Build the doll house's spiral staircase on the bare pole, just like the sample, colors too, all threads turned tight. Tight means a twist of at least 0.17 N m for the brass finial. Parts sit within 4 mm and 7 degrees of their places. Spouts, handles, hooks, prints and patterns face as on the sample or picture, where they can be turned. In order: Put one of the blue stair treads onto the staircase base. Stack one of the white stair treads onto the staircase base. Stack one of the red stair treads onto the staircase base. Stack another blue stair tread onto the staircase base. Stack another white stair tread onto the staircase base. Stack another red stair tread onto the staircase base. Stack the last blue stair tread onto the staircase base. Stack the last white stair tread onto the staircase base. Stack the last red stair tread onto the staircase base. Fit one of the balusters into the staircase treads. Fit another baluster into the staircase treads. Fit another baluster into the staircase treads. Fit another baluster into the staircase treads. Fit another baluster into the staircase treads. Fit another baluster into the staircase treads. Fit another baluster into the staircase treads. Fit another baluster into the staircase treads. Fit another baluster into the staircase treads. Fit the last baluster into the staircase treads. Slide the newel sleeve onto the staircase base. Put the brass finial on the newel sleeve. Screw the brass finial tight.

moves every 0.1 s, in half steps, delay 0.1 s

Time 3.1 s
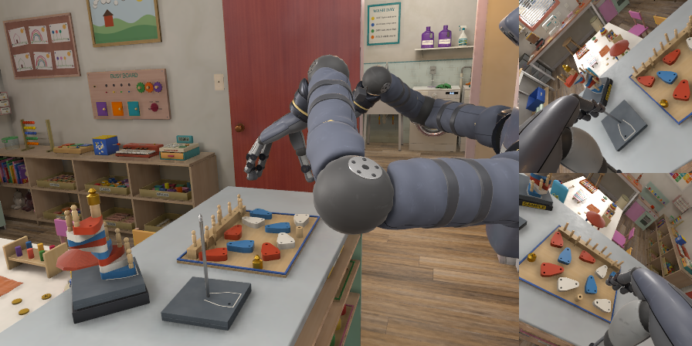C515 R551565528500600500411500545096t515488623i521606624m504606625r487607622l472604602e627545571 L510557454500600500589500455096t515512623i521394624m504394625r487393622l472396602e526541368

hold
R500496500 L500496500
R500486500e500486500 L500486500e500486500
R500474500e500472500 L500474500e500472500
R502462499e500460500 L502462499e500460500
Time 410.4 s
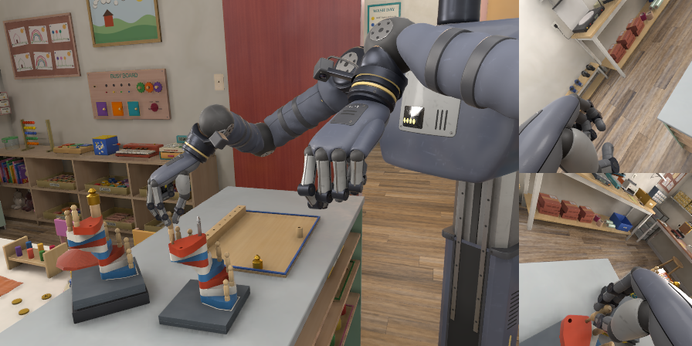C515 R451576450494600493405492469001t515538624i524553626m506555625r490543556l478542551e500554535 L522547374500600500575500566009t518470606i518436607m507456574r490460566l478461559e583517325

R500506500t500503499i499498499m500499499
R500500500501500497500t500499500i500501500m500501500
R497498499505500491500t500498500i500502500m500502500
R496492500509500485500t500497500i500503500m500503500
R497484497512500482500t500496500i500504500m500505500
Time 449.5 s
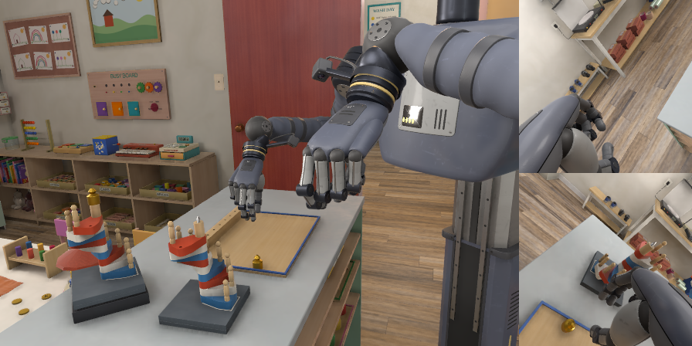C515 R493596498500600501464501407037t515521624i524573626m506573625r490540566l479539559e563554567 L521547374500600500575500566009t518470606i518436607m507456574r490460566l478461559e584517325

R500584500
R500574500
R501554502
R500532500
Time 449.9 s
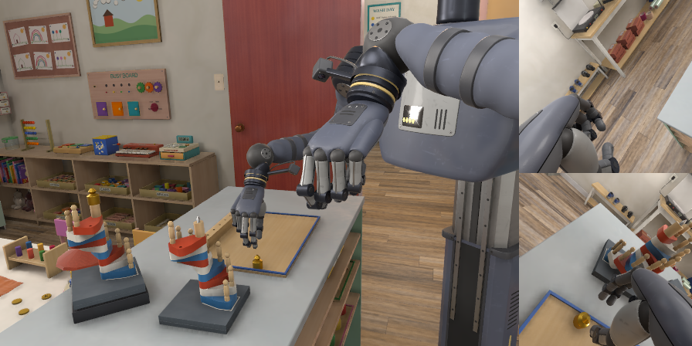C515 R493614498500600500464500407037t515521624i524573626m506573625r490540566l479539559e565559564 L521547374500600500575500566009t518470606i518436607m507456574r490460566l478461559e584517325

R500514500
hold
hold
hold
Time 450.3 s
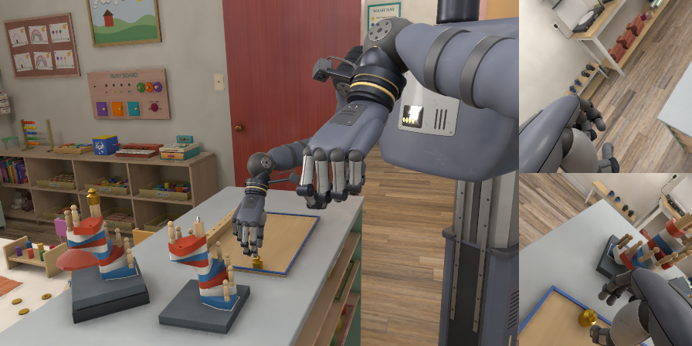C515 R493618499500600500464500407037t515521624i524573626m506573625r490540566l479539559e565560563 L521547374500600500575500566009t518470606i518436607m507456574r490460566l478461559e584517325

R502514499
R504528498
R504534498
R500534500t500505500i500495500m500496500
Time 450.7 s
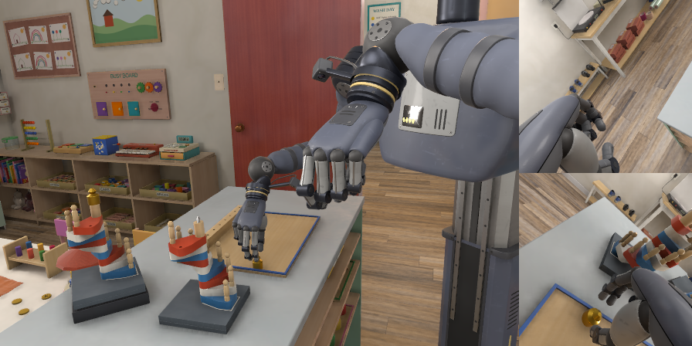C515 R493622498500600500464500407037t515521624i524573626m506573625r490540566l479539559e565561562 L521547374500600500575500566009t518470606i518436607m507456574r490460566l478461559e584517325

R500528500t500512500i500488500m500488500
R500518500t500504500i500496500m500497500
R500510500t500507499i500496499m500498499r500500499
Rt501510497i499497498m500499498r500500497l500500498
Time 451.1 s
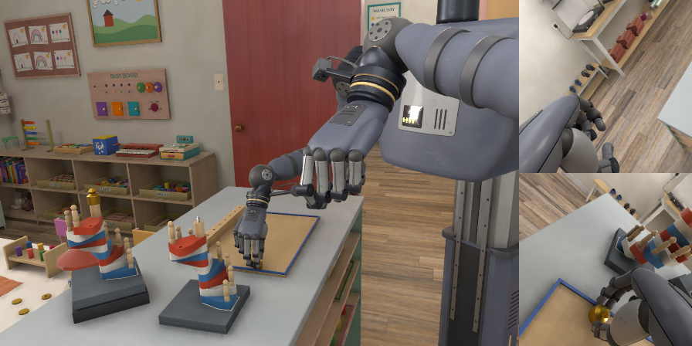C515 R493627498500600500464500407024t515527625i524565626m506566625r490540566l479539559e565563561 L521547374500600500575500566009t518470606i518436607m507456574r490460566l478461559e584517325

Rt501516496i499494498m500494498l501500497
Rt501515496r500500497
R499498498t501515496i499494498r500500497l501501498
R499488498r500500497l500500498
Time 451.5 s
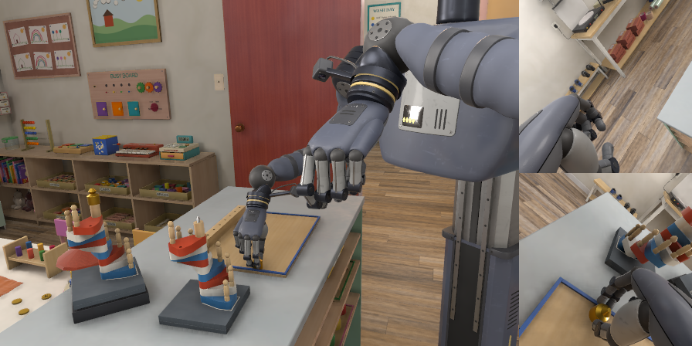C515 R493628499500600501464501407021t515529624i523564625m506565624r490540563l479539556e565563561 L521547374500600500575500566009t518470606i518436607m507456574r490460566l478461559e584517325

R498474496r500500497l500500498
R498450494m500495498r500500497l500500498
R497426493498498501500i499492498m500494498l500501498
R488410481500492500500r500501497l500501498
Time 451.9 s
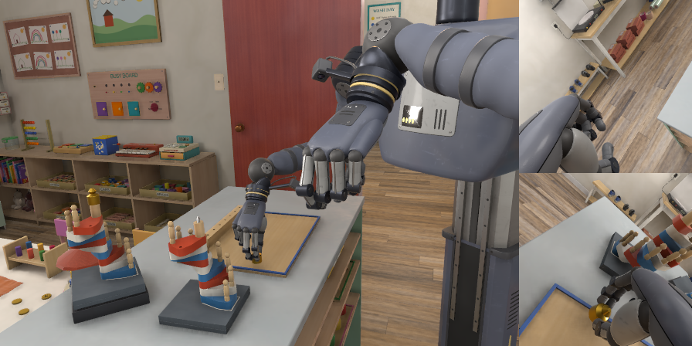C515 R493618498500600500464500407020t515530624i523565625m506565624r490540559l478540553e565560563 L521547374500600500575500566009t518470606i518436607m507456574r490460566l478461559e584517325

R477406466500484500500
R464410452500476500500
R458416442500472500500r500501499l500501499
R456420438500470500500
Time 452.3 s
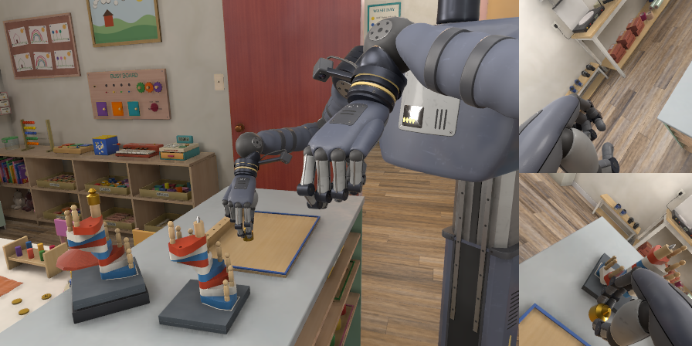C515 R486599488499600500480500402020t515530624i523565625m506565624r490541557l478541552e546555566 L521547374500600500575500566009t518470606i518436607m507456574r490460566l478461559e584517325

R458422437499470498500e378466484
R461426443499472498500r500501499
R462432447500476500500e397446478
R466440449500478500500
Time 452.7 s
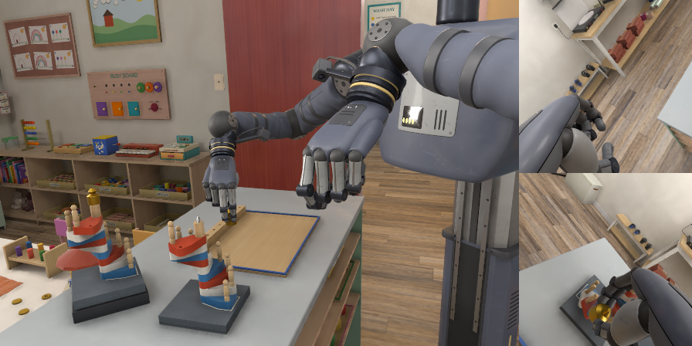C515 R478585477500600501498501400020t515530624i523565625m506565624r490542556l478542551e527548563 L521547374500600500575500566009t518470606i518436607m507456574r490460566l478461559e583517325

R465446454498478501500e429502450
R464450452498476501500e441546427
R463456444498474501500e438550411
R458466437498472501500e432526407
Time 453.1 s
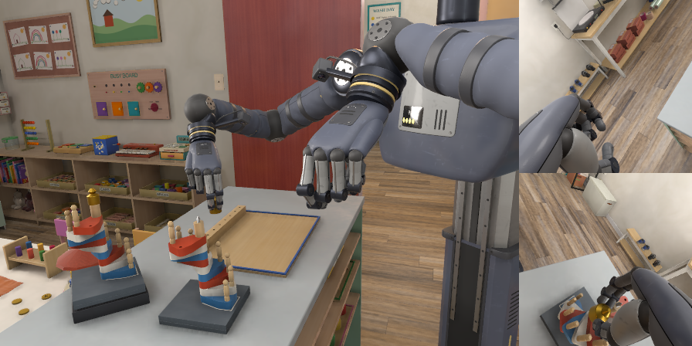C515 R471574467500600501515501401020t515530624i523565625m506565624r490542556l478542551e510547553 L521547374500600500575500566009t518470606i518436607m507456574r490460566l478461559e583517325

R464478446501476502500e443506426
R475488463501482502500e462500451
R488494481
R496498495498498501500
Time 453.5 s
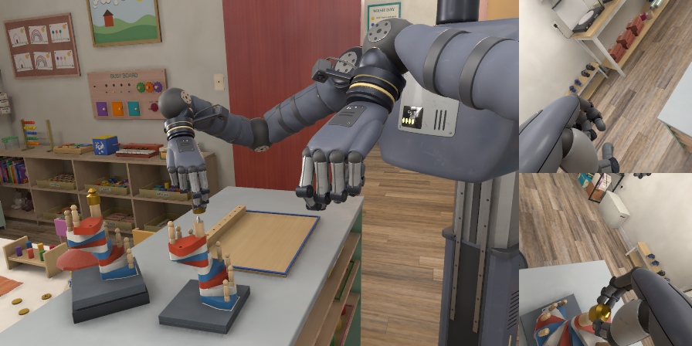C515 R464570457500600501531501405020t515530624i523565625m506565624r490542556l478542551e499550537 L521547374500600500575500566009t518470606i518436607m507456574r490460566l478461559e584517325

R500498500498500501500
hold
hold
hold
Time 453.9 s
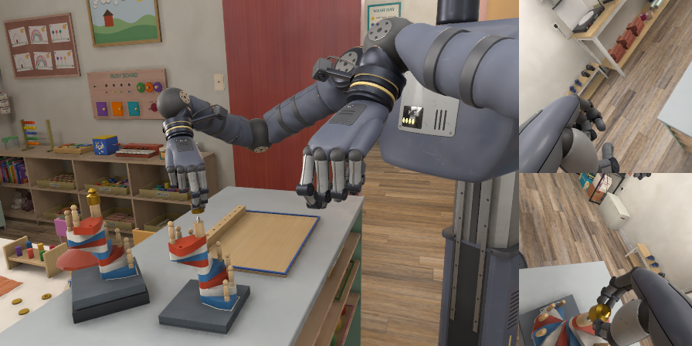C515 R464570457499600500531501405020t515530624i523565625m506565624r490542556l478542551e498551535 L521547374500600500575500566009t518470606i518436607m507456574r490460566l478461559e583517325

R499508503500500504500
R499514503499500509500
R501518502501500508500t502514496i499493498m499493497
R500516500
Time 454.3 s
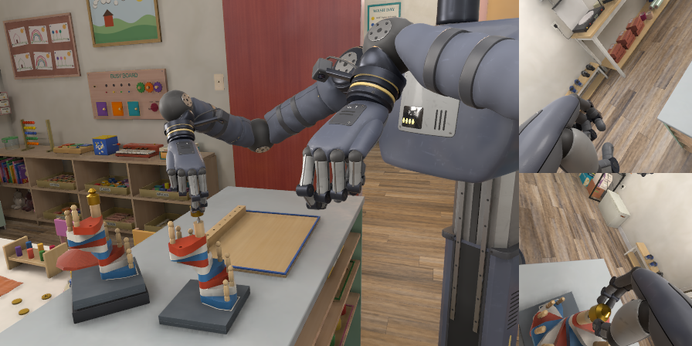C515 R464572457496600500531502405020t515530624i523565625m506565624r490542556l478542551e499551537 L521547374500600500575500566009t518470606i518436607m507456574r490460566l478461559e583517325

R500516500
R500512500
R500508500
R499504498
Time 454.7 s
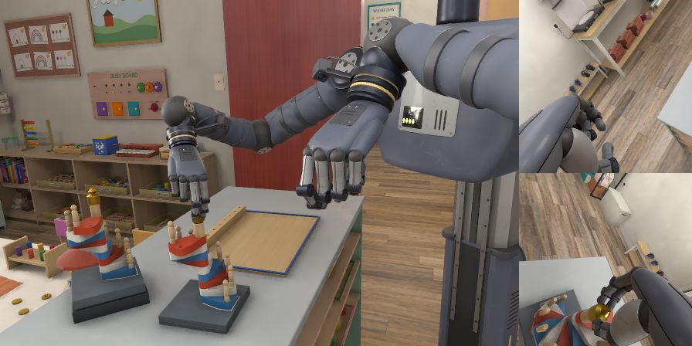C515 R464575457495600501531503405020t516530624i524565625m505564623r490542556l478542551e500552537 L521547374500600500575500566009t518470606i518436607m507456574r490460566l478461559e583517325

hold
R497504499t500514496m501495499
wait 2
R499504498500524500500t500515495i499492498
R499504498500552500500
R500504500500580500500
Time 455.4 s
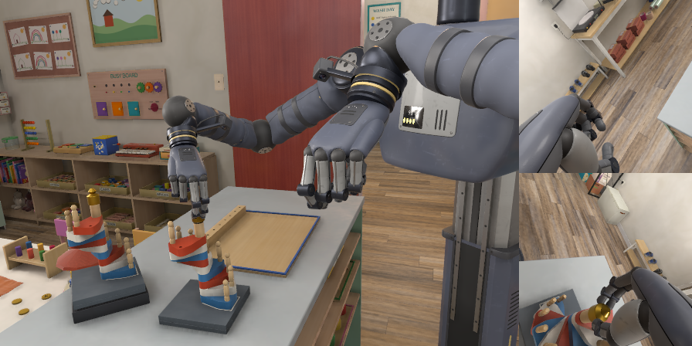C515 R464575457495600502520503402020t516529624i524564625m506563624r490542556l478542551e502552540 L521547374500600500575500566009t518470606i518436607m507456574r490460566l478461559e583517325

R500506500500600500500
R499506498500610500500e527514517
R499504498500612500500
R497504499500612500500
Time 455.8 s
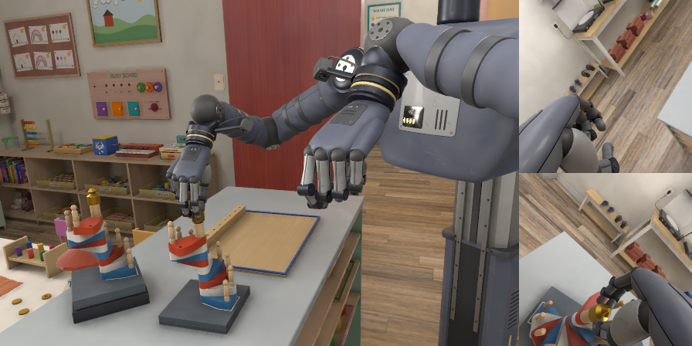C515 R464575457497600505459503409020t515529624i524564625m506564624r490542556l478542551e506552545 L521547374500600500575500566009t518470606i518436607m507456574r490460566l478461559e584517325

R497504499500610500500
R497504499498594501500
R497504499501570502500
R497504499500538500500
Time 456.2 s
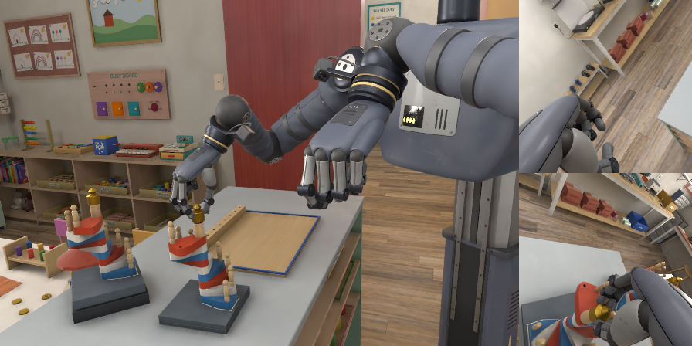C515 R464575457500600505408502462020t514529624i524563625m506564624r490542556l478542551e505561535 L521547374500600500575500566009t518470606i518436607m507456574r490460566l478461559e584517325

R497504499500514500500
R498504501t503517496i499495499m499494498
hold
Rt502513497i499496499m500496498
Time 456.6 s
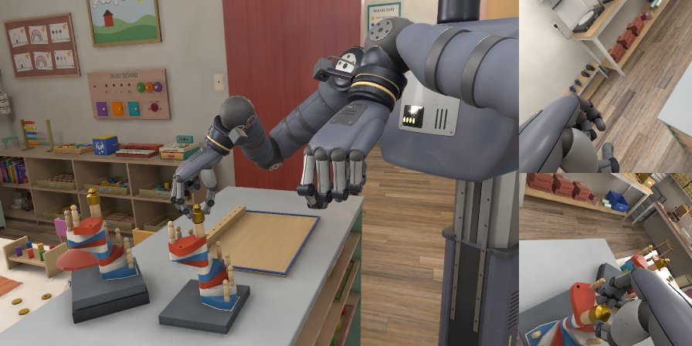C515 R464575457501600504402501478020t514529624i524563625m506563624r490542556l478542551e504563530 L521547374500600500575500566009t518470606i518436607m507456574r490460566l478461559e584517325

Rt500504499i500498500m501499500
Rt500499499i500500499m501501500
R499508503496498500500t500498499i500502499m500502500
R502510504492494501500t500497500i500504500m500504500
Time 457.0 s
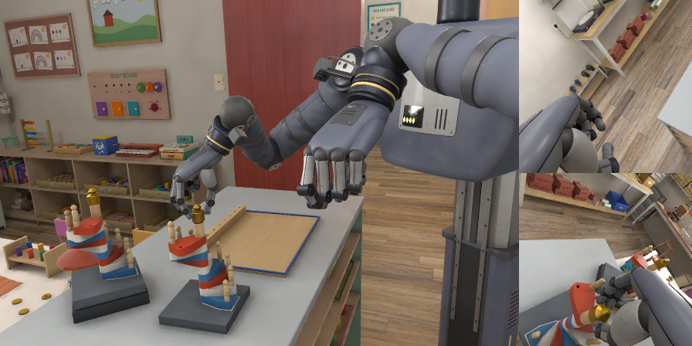C515 R464576457501600503403501478023t514526624i524564624m506565624r490542556l478542551e505563531 L521547374500600500575500566009t518470606i518436607m507456574r490460566l478461559e584517325

R503506503492482501500
R503500501496466500500t500498500i500503500r500500501l500500501
R501500502500436500500t501499500i500503500m500502501r500500503l501498503
R498500501500410500500t501499500m500502501r500499503l500499503e511456561
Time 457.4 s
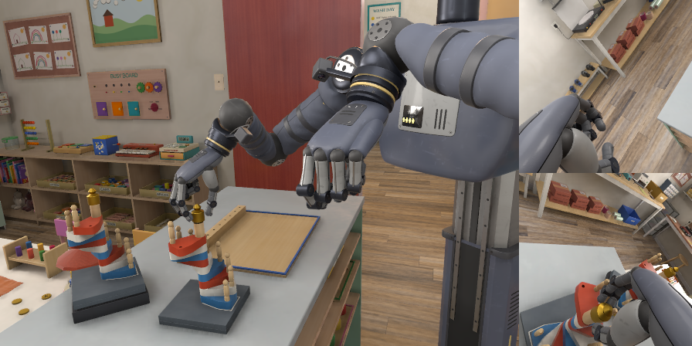C515 R464576457500600500409500460029t514524624i524568625m506568624r490542557l478542552e507562536 L521547374500600500575500566009t518470606i518436607m507456574r490460566l478461559e584517325

R498500501500398500500m500502501r500498507l501498505
R498500501500396500500l500500503
R498498501497396499500r500500504l500500503e484474503
R500498500497394499500r500500502l500500502
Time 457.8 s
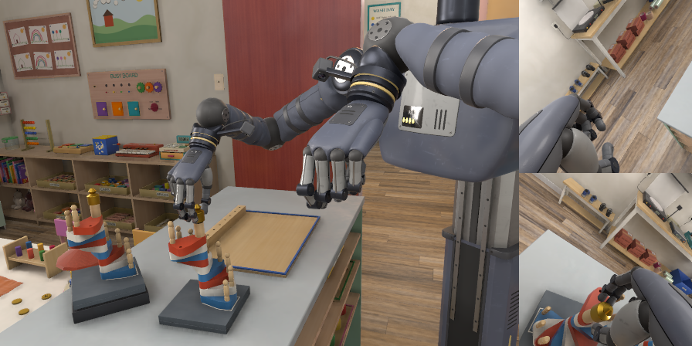C515 R464577457500600501460501408031t515524624i524570625m506570625r490540564l478540557e507552546 L521547374500600500575500566009t518470606i518436607m507456574r490460566l478461559e584517325

R499498498499394498500r500500502
R499500498500398500500t500501500i500499500m500498500l501499502
R499500498498418501500t500509500i500491500m500495500
R500500500498444501500
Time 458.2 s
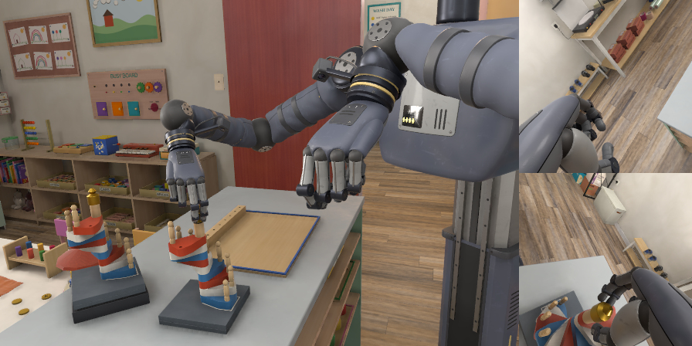C515 R464576457500600500533500406030t515524624i524569625m506569625r490540566l479539559e500551538 L521547374500600500575500566009t518470606i518436607m507456574r490460566l478461559e584517325

R500498500500470500500t500503500i500496500m500495500
Rt500498500i499502500m500495500
R501500502t501504499i499496499m500499499
R501500502500506500500t501511497i499493498m500497498r500500497l500500498
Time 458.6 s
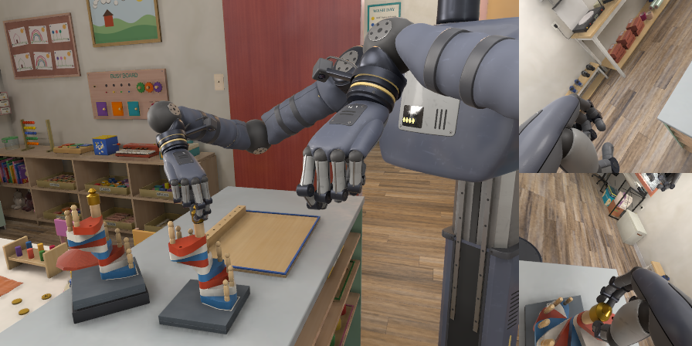C515 R464576457500600500551500414023t514527624i524566626m506564626r490540566l479539559e497551533 L521547374500600500575500566009t518470606i518436607m507456574r490460566l478461559e584517325

R501500502500520500500
R501500502500536500500i499493498m500496498l501500497
R501500502500564500500t502510497m500495498r500500497l501501497
R501500502500592500500e540496559
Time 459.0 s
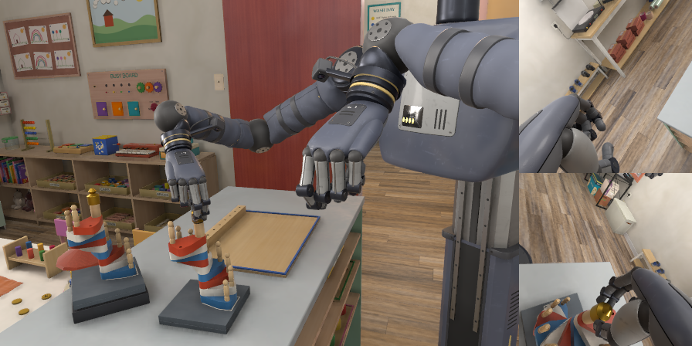C515 R464576457500600500533500405019t514530624i524565625m506564624r490540563l479539557e499551536 L521547374500600500575500566009t518470606i518436607m507456574r490460566l478461559e584517325

R501500502501604502500t503511497i498493498r500500497l500500498
R502500499501606502500t503513497i498491498m499495498r500500497l500500498
R502500499500606500500t503515496i498490497m499494498l500500498e524510516
R502500499498606501500r500501497l500501498
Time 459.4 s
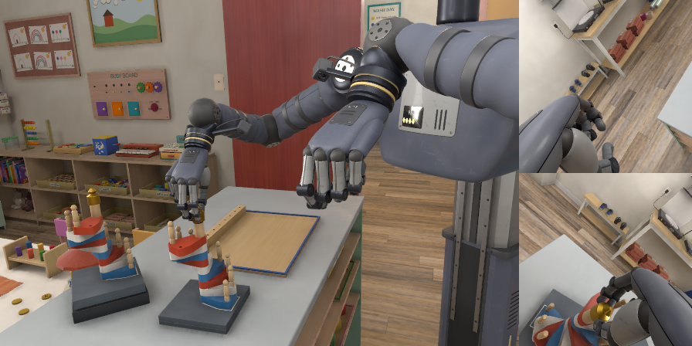C515 R464576457500600501459501409019t514530624i524564625m506563624r491540559l479540554e506550547 L521547374500600500575500566009t518470606i518436607m507456574r490460566l478461559e584517325

R502500499500608500500m500494498l500501498
R499500498500608500500r499501498
R499500498501594502500r499501499l500501499
R499498498501570502500
